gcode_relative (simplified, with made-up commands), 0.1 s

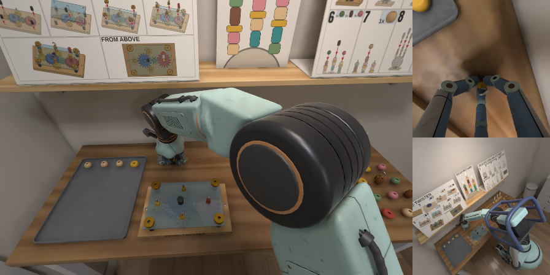R 542 300 18, 22 0 -98, 49 -86 11, 11, tips 0 -13 147, 11 6 147, -12 7 147. Base. Head -3 42. Camera 105 206 518, 74 -4 -67, -5 -100 0

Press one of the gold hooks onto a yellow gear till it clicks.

G91 G1 X0.2 Y0.0 Z2.0 A0.2 B-1.0 C0.0 S0.0
